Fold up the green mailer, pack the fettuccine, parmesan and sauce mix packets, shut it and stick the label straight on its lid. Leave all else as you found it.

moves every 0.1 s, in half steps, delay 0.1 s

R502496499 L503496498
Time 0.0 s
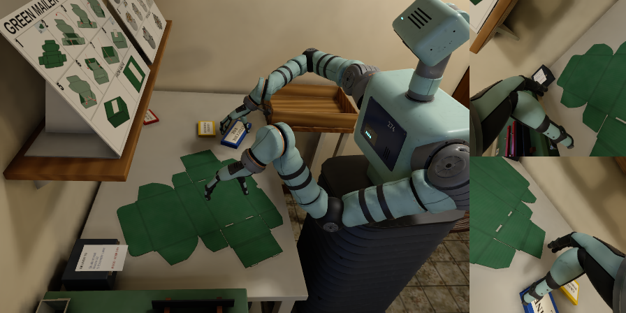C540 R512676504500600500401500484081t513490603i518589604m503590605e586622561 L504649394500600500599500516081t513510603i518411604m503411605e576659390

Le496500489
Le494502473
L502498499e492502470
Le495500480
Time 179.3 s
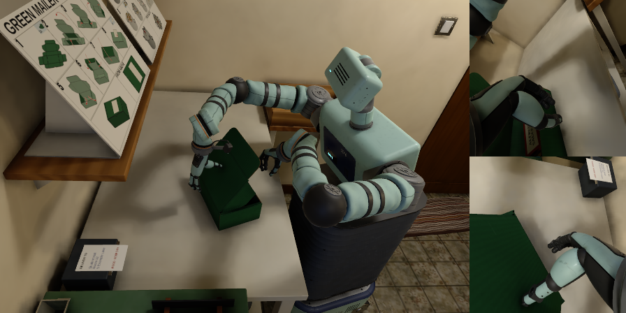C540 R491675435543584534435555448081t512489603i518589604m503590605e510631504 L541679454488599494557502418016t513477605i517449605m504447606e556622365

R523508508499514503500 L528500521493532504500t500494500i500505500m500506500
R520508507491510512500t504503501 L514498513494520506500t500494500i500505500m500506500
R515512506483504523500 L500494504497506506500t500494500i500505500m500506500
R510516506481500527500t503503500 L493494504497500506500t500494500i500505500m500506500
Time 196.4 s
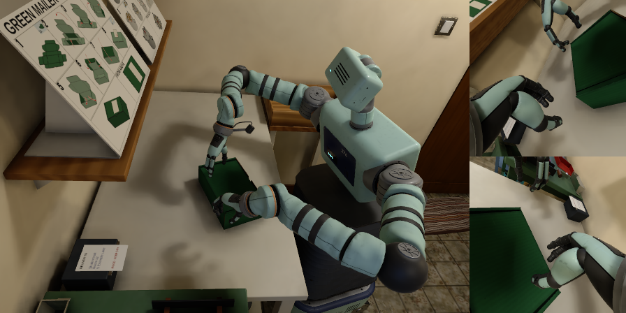C540 R497673451515598509443516419046t513515605i517586605m504563605e515636540 L499674394479597506583522449028t512481604i518440605m504441605e586629334

R491498544495464496500t500502500m500498500 L414492450505466513500
R490500543495464496500i500491500 L413494448506464515500e461518520
R490500543494464497500i500490500 L413494448506464515500e456518525
R491498542494464497500i500490499 L411494449505466513500
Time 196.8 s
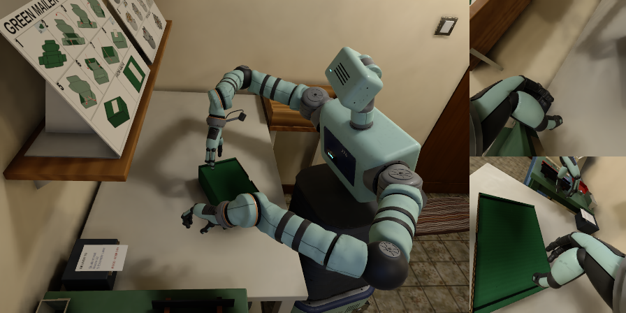C540 R495674460515598508468513406039t513518604i517576606m504561605e518640548 L480673382469595504591531473027t512481604i518441605m504441605e578633338

R491498542494462497500i500490500 L412494451506466515500
R490498543495462496500t500499500 L414494450506464515500
R490498543495464496500t500505499i500499500m500498500 L421494453505466513500
R491498542494464497500t499500500i500498500m500500501 L451496470503480510500
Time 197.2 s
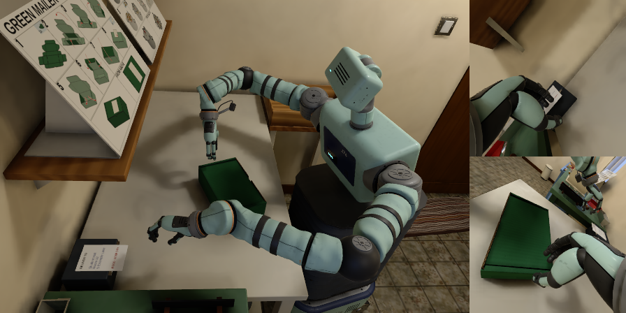C540 R492673469516598508496508400033t513517605i517565606m504561605e520642552 L460673371461592500592539498027t512480604i518441605m504441605e567638346

R491498542494464497500t500501500i500498500m499500500
R493498541496464498500t500498500i500495500m500501500 L502494499499498503500
R492498539496464498500 L503496501
R490498540495462496500
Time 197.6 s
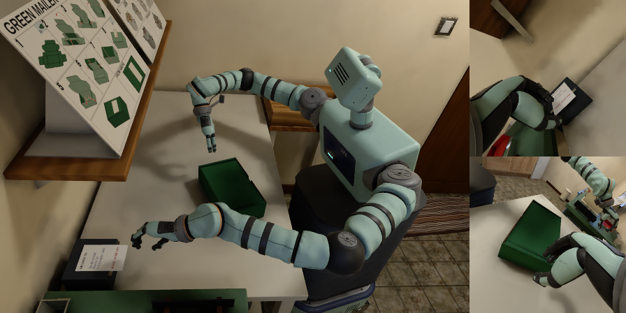C540 R490674479516599507524503403030t513518604i517562606m503561605e521644552 L456672369458591498591542504027t512480604i518441605m504441605e566639347

R491498537495466496500
R495498524497480499500
R501498506500492500500 L504496500
hold
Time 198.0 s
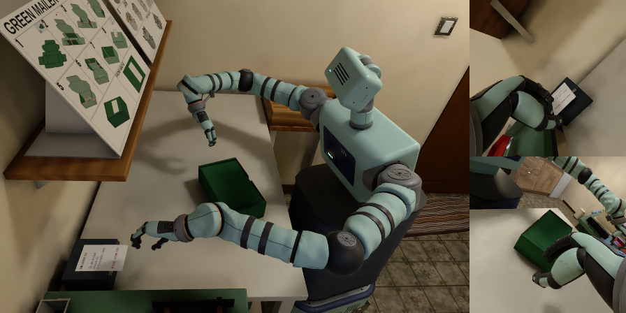C540 R488674485516598507543499409031t513518604i517561606m504561605e520644552 L455673369458591498591542504027t512480604i518441605m504441605e566639347

hold
hold
hold
R504496502
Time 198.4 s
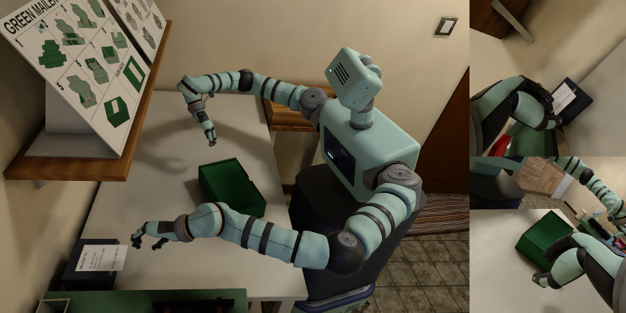C540 R488674485516598507543500410031t513518604i517561606m504561605e520644551 L455672369458591498591542504027t512480604i518441605m504441605e566639347

hold
R504496500
hold
hold
L503516501499498514500
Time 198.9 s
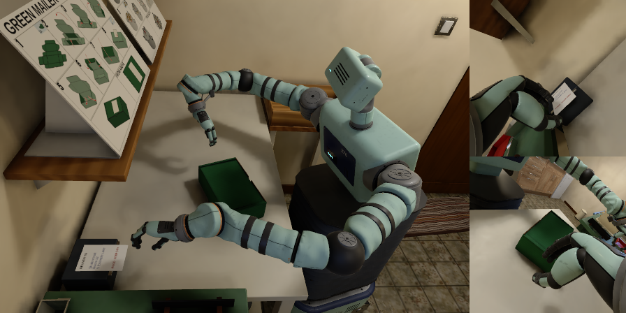C540 R488674485516598507543500410031t513518604i517561606m504561605e520644552 L455672369458591498591542504027t512480604i518441605m504441605e566639347

L503534501498498529500
L503542501498498533500
L498542501499498535500
L485536497498498533500
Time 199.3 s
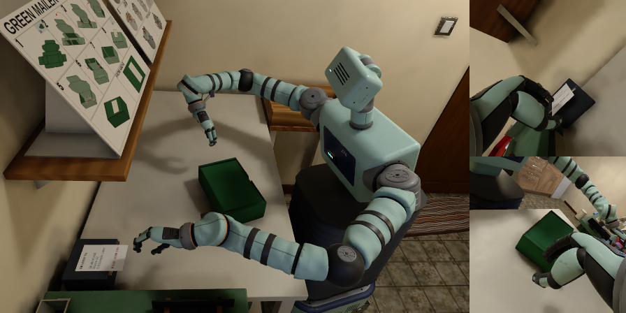C540 R488674485516598507543500410031t513518604i517561606m504561605e520644552 L455680369441581497581559504027t512480604i518441605m504441605e570656345

L470532496499498526500
L460522498499500514500
L457512497498500505500
L460502498
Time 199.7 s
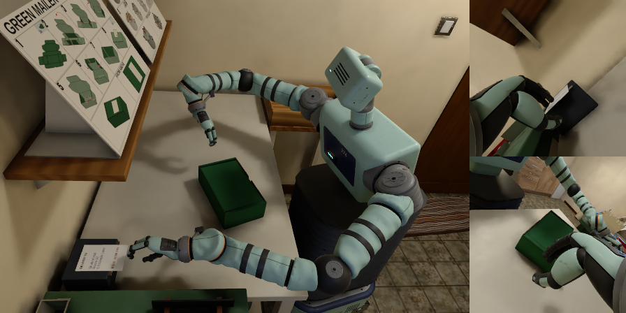C540 R488674485516598507543500410031t513518604i517561606m504561605e520644552 L447686368430571496571570504027t512480604i518441605m504441605e565666353

L469498499
L484494500
hold
hold
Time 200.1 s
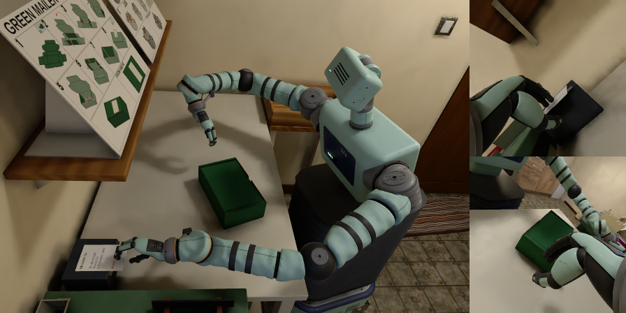C540 R488674485516598507543500410031t513518604i517561606m504561605e520644552 L441686368430571496571570504027t512480604i518441605m504441605e561665358

hold
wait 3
L503496498
hold
hold
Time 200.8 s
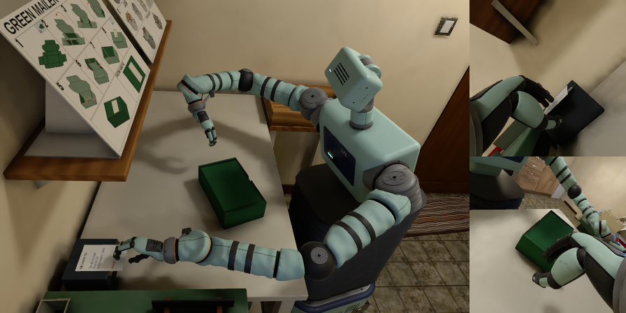C540 R488674485516598507543500410031t513518604i517561606m504561605e520644552 L441686368430571495571570504027t512480604i518441605m504441605e561665358

hold
Lt500495500i500505500m500505500
hold
Lt500495500i500505500m500505500
Lt500496500i500505500m500505500
Lt500496500i500505500m500505500
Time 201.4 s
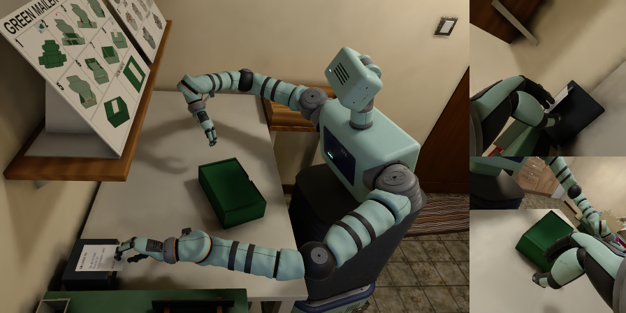C540 R488674485516598507543500410031t513518604i517561606m504561605e520644552 L441686368430571495571570504017t513475604i518447605m504446605e561665358

Lt500496500i500505500m500505500
Lt500496500i500505500m500505500
Lt500495500i500506500m500500499
Lt500495500i500500499
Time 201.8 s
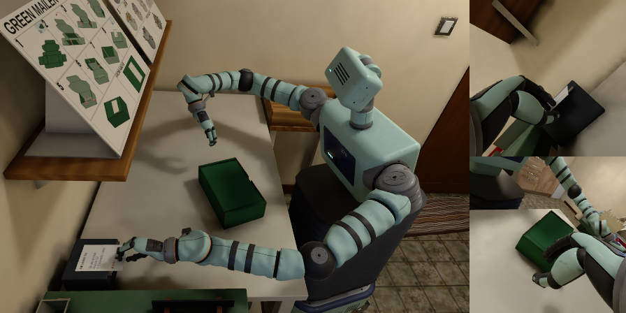C540 R489674485516598507543500410031t513518604i517561606m504561605e520644552 L441686368430571495571571504008t513471605i518452606m503450606e561665358

Lt500495500i500499499m500499499
Lt500495500
Lt500497499i499504499
Lt501494497i499507498m500502499
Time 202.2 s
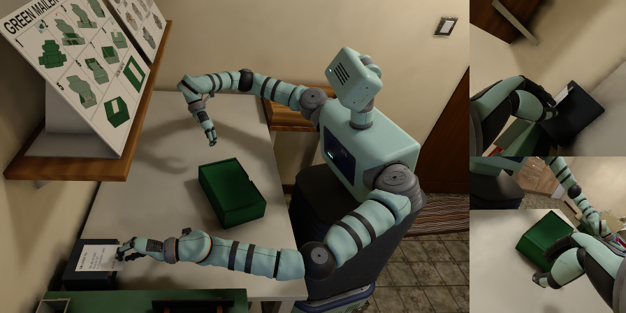C540 R489674485516598507543500410031t513518604i517561606m504561605e520644552 L441686368430571495571570504004t513466605i518451605m503449605e561665358

hold
Lt501493498m500502500
Li500506499
hold
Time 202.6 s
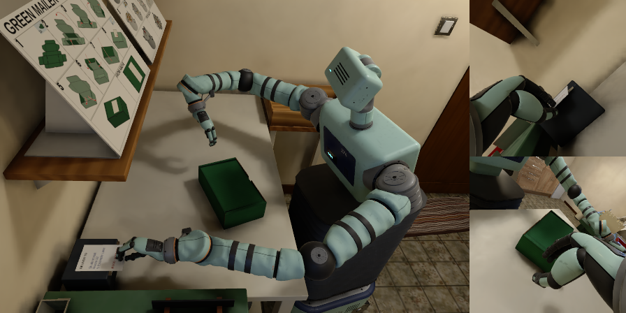C540 R488674485516598507543500410031t513518604i517561606m504561605e520644552 L441686368430571495571571504003t513466604i518452605m503450605e561665358

hold
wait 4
L504494500
L507488501
L510482501
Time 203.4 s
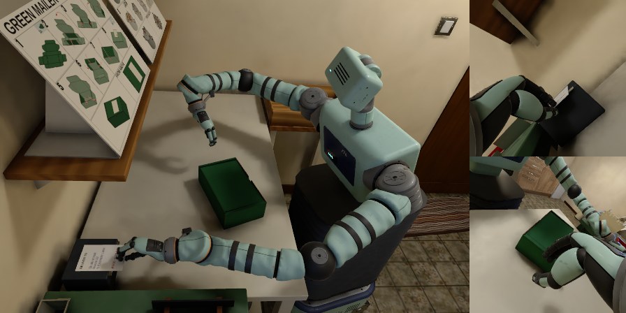C540 R488674485516598507543500410031t513518604i517561606m504561605e520644552 L441685368430571495571571504001t513465605i518453606m503451605e561664358

L514478501501500502500t500493497i499508497m500503499e503486489
L520472503t500492497i499510497e506484485
L520468503t500492497m500503499
L519466501t501491496
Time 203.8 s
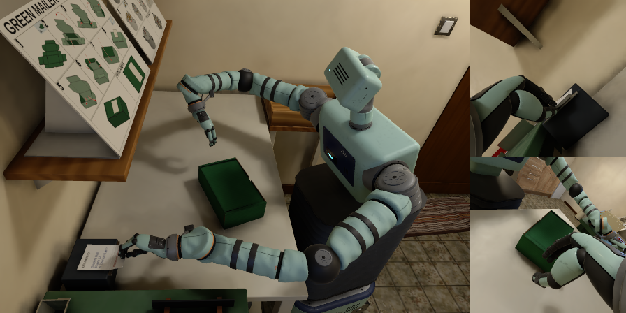C540 R488674485516598507543500410031t513518604i517561606m504561605e520644552 L443682368429570496570571505000t513464604i518455605m503452605e563662354

L519462501t501489496i499508497m500503499
L519454501
L521444500t502488495i499509496m500504498
L523432501t502487495i500510495
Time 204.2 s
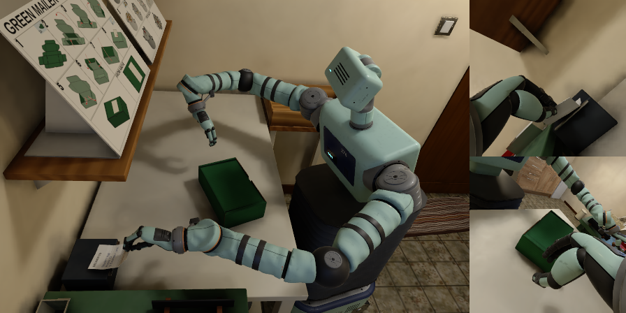C540 R488674485516598507543500410031t513518604i517561606m504561605e520644552 L447672368429570496570571505000t512463604i517456605m503452605e566655349

L522420502i500511495m500504498
L517436502
L510468501
hold
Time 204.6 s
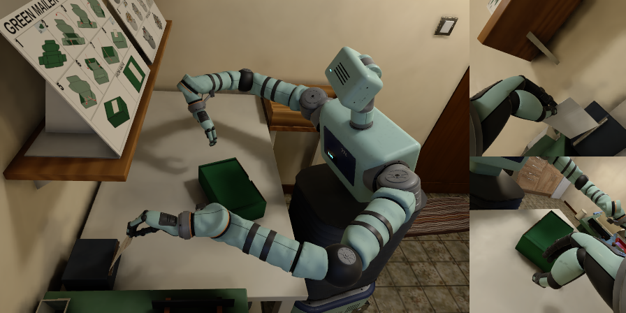C540 R489674485516598507543500410031t513518604i517561606m504561605e520644552 L450659369429570496570571505000t512463604i518456605m503453604e568648346

hold
hold
R503498501 L502498499
Re498502492 L502500499e496492509
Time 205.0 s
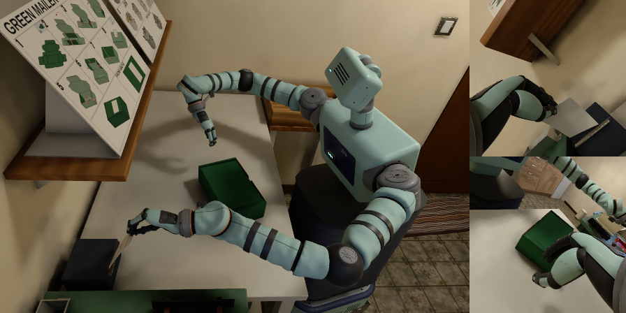C540 R488674485516598507543500410031t513518604i517561606m504561605e520644552 L450659369429570496570571505000t512463604i518456605m503453604e568648346

Re500496491 Le498488513
R503498501e503490489 Le498490517
Re504488486 L504502500e498492522
R502500499e506484485 Le500488525
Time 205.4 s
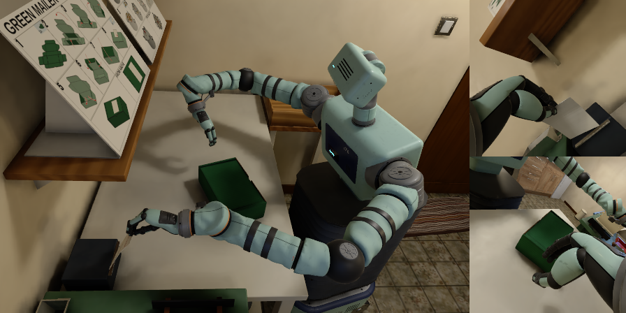C540 R488674485516598507543500410031t513518604i517561606m504561605e522642551 L450659368429570496570571505000t512463604i518456605m503453604e569645348

Re507482484 Le500486528
Re507482484 L503500501e499486531
Re509482483 Le500486532
R504498500e509480483 Le499486535
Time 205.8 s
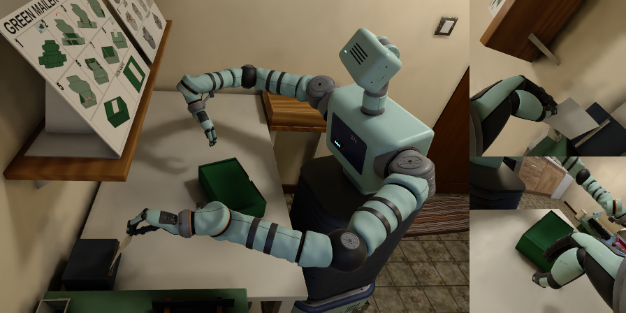C540 R488674485517598507543499410031t513518604i517561606m504561605e524637549 L450659368429570496570571505000t512463604i518456605m503453604e570641353

Re509480483 L504498500e499486535
Re508482482 Le499486535
R502496499e506486483 L504498500e497488531
Re504488486 Le497490527
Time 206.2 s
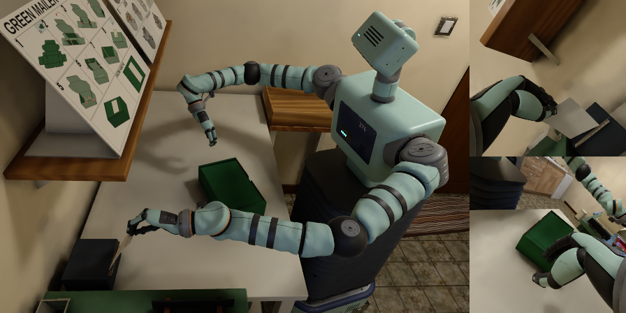C540 R489674485517598507543499410031t513518604i517561606m504561605e526632546 L450659369429570496570571504000t512463604i518456605m503453604e571637359

R502496499e503490489 L503496501e497494523
Re501494490 L503492501e495494516
L504494500e496498509
hold
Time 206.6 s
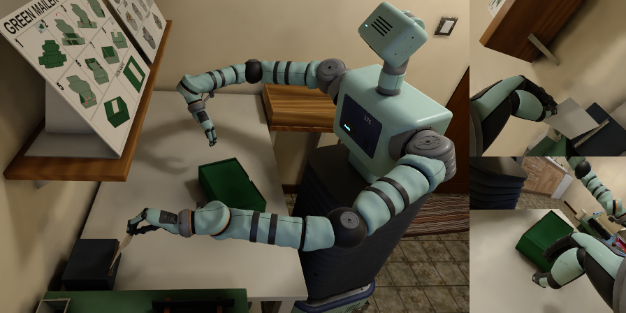C540 R488674485517598507543499410031t513518604i517561606m504561605e527631545 L450659369429570496570571505000t512463604i518456605m503453604e571636362

hold
hold
hold
R505494502501502502500 L530494536500494500500
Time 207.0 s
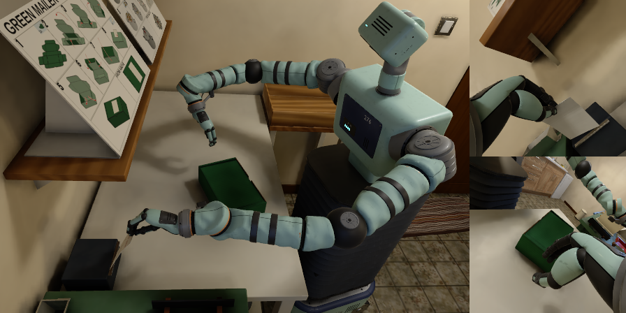C540 R488674485516598507543500410031t513518604i517561606m504561605e527631545 L450659369429570496570571505000t512463604i518456605m503453604e571636362

R506494503 L555494572503488501500
R506494503 L566494584505488502500
L564494585505488502500
L563496586503486501500e512546516
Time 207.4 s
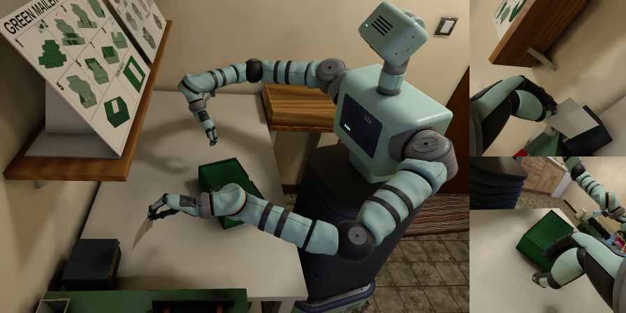C540 R489673486516598507542500409031t513518604i517561606m504561605e527631547 L463658385429570491569571513000t512463604i518456605m503453604e577646359

L563496586503486501500t503488495i498511495m501505498e506546527
L564496585503488501500e505550536
L564496585505488502500e502552547
L564496585505486502500e500552557
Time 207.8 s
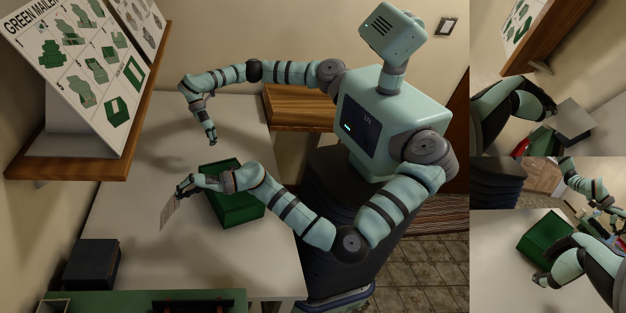C540 R489673486516598507542500409031t513518604i517561606m504561605e527631546 L477658404430570487567571521000t512463604i516456605m504453604e579657366

L564496585503486501500e499552567
L563496586503486501500e499548576
L563496586503486501500e502546581
L564494585503486501500e506542588
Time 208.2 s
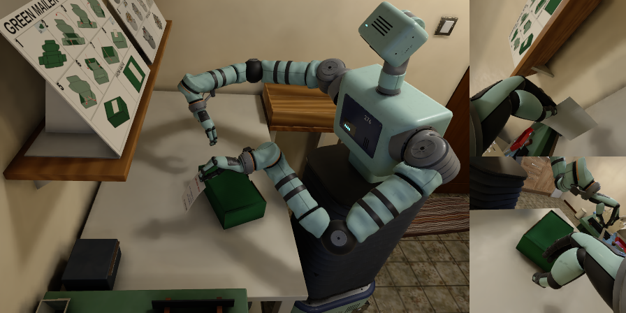C540 R489673486516598507542500409031t513518604i517561606m504561605e527631546 L491658422431570481564571530000t512463604i516456605m504454604e580668381

L564496585505486502500e508538592
L564496585505486502500e512530594
L559496579503488501500
L537496548
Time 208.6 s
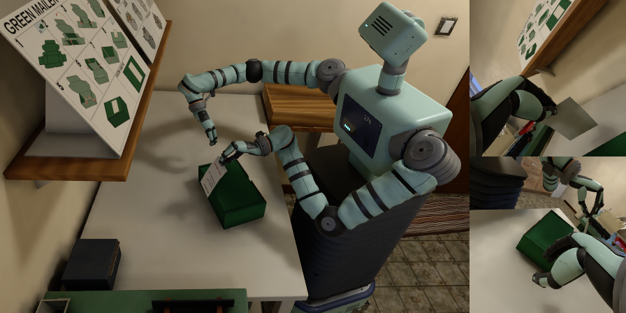C540 R489673486516598507542500409031t513518604i517561606m504561605e527631546 L504658440433570477560570538000t512463604i516456605m504454604e583675401

L515496514500496500500
hold
hold
hold
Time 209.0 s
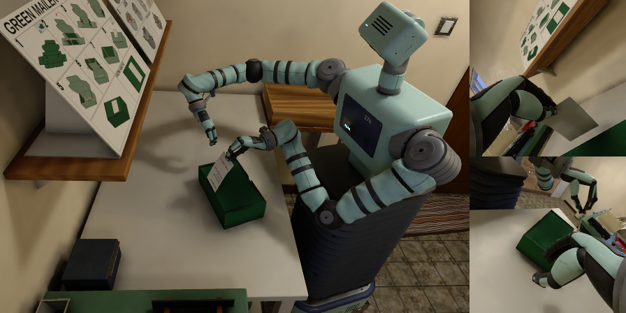C540 R489674486516598508542500409031t513518604i517561606m504561605e527631546 L506658442433571476560570539000t512463604i516456605m504454604e584676404

L503496501
hold
R504494500
hold
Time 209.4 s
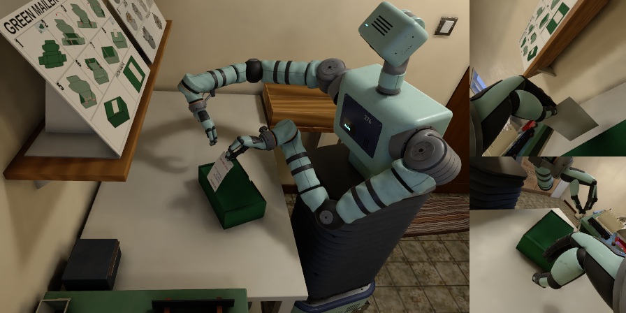C540 R489673486516598507542500409031t513518604i517561606m504561605e527631546 L506658442433571476560570539000t512463604i516456605m504454604e584676404

hold
hold
R501500486501500497500 L514514504501502502500
R500502472504500495500 L526532509
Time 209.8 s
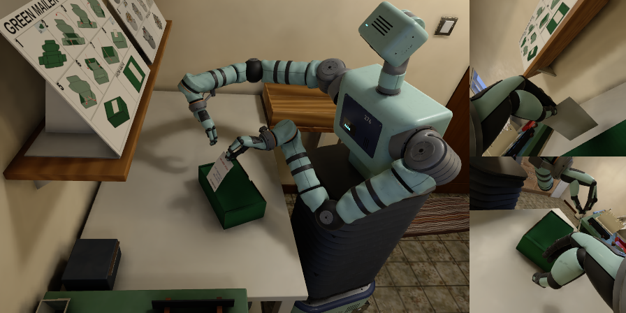C540 R489674485517598508542500409031t513518604i517561606m504561605e527631545 L506659443433570476560570539000t512463604i516456605m504454604e585677404

R503502469504500495500 L526534506
R503500469503500494500 L525530507
R501502469503500494500 L523530508
R501502469503500494500 L521530509e513510495
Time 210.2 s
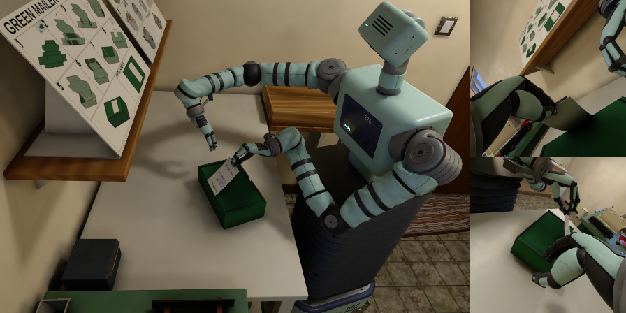C540 R489675478522597511542500409031t513518604i517561606m504561605e524631538 L512667444433570477559570539000t512463604i516456605m504454604e590681403

R503502469503502494500 L521530509
R501502469503502494500 L519528505t502488495i501512494m500503498
R501502469503500494500 L517526506
R503502469502500495500 L516526505
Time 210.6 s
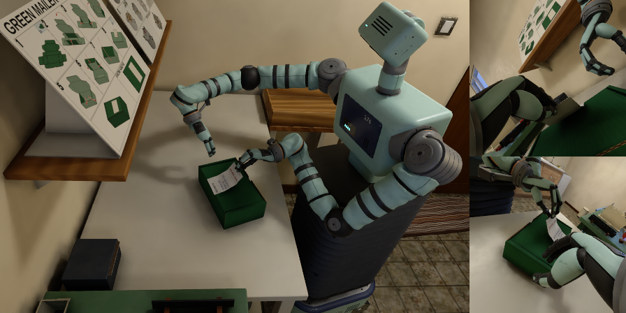C540 R488676471528595513542500409031t513518604i517561606m504561605e522632530 L515674446433570476559570539000t513464604i520458604m504453604e593683403

R501502469502500496500 L514522504i497508497m500505498
R502502471504500495500 L511516503
R503500480 L508508502
L504502500
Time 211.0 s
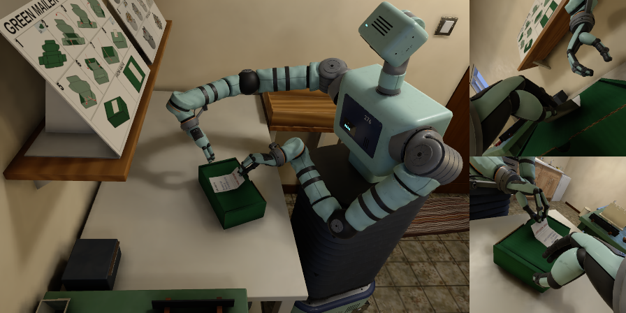C540 R488677466531594515542500409031t513518604i517561606m504561605e521632523 L517678447433570476560570539000t512464604i518457605m504453604e596684403

Lt504488495i499510495m500504498
hold
hold
L502496499500496500500t504487495i497508496e490494503
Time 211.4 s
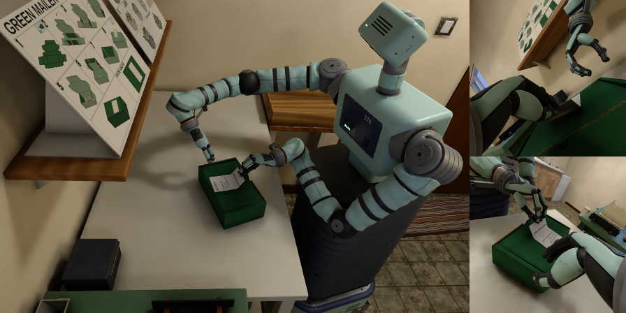C540 R488677466531594515542500409031t513518604i517561606m504561605e521632523 L517678447433570477560570539000t512464604i520458604m503453604e596684403

L502496499502490499500e488492511
L500496500501488497500
L501494502501490497500
L503496501500494500500i500510495e493496508
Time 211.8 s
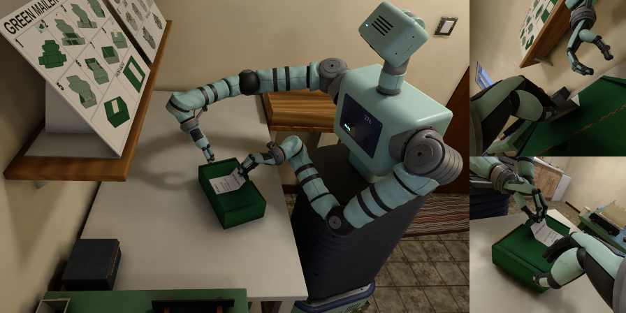C540 R488677466531594515542500409031t513518604i517561606m504561605e521632522 L517678447436571472558569544000t512464604i517457605m503453604e595684407

hold
hold
hold
R516498463 L504496500500498500500
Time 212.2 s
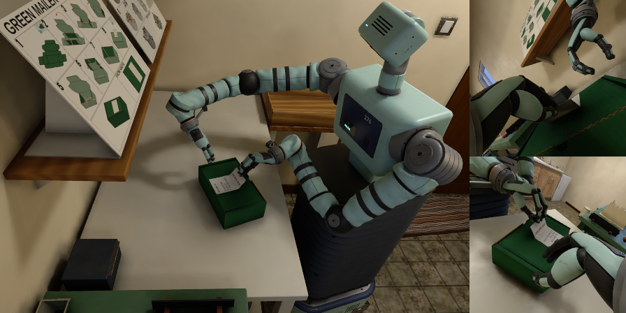C540 R488677466531594515542500409031t513518604i517561606m504561605e521632522 L517678447436571471557569544000t512464604i518458604m503453604e594683407

R530500428 L508496502502496499500e496498505
R537500415 L510496501502496499500e494496501
R536500413 L509496500e495496503
R533502417497500499500 L507498501500498500500e497498502
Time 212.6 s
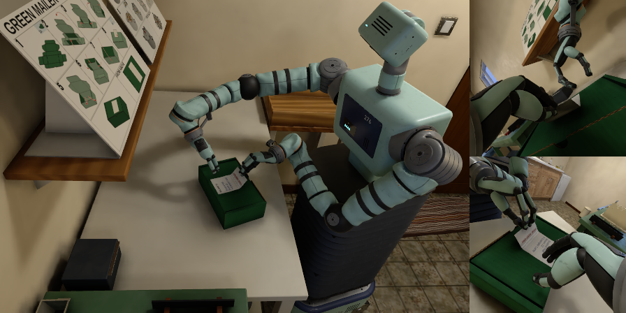C540 R495678449531594515542501409031t513518604i517561606m504561605e521633513 L518678448437572470556569546000t512464604i518458604m503453604e594683408

R531506425 L504498500
R522516453
R511524480
R504522495
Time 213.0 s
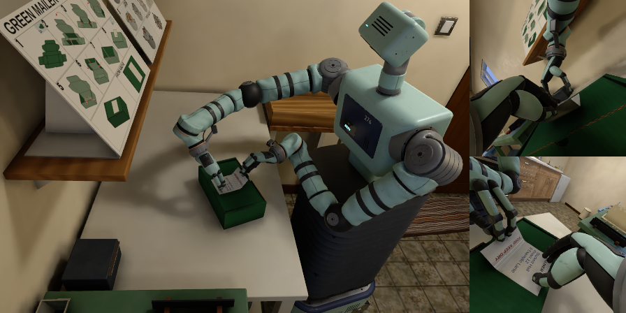C540 R499682438532594514542500409031t513518604i517561606m504561605e522636504 L519678448437572470556569546000t512464604i518458604m503453604e593683408

R505514502
R519510510
R533510518
R541508523
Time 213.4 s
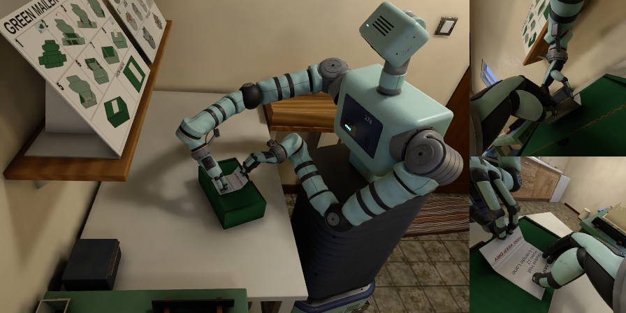C540 R502683439531594513542499409029t513518604i517561606m504557603e522638509 L519678448437572470556569546000t512464604i518457604m503454604e593683408

R541508523m499504503
R528508514m499505503
Rm499506504
Rm500507504
